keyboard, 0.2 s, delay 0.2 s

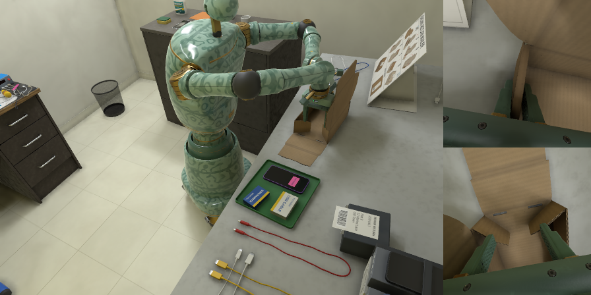R 287 738 942, 1 100 0, -81 0 59, 72. L 412 787 1088, 47 81 -36, -61 0 -80, 16. Base. Camera 814, -7 66 75, 99 11 0

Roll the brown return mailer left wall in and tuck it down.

L> a1 r3 x8
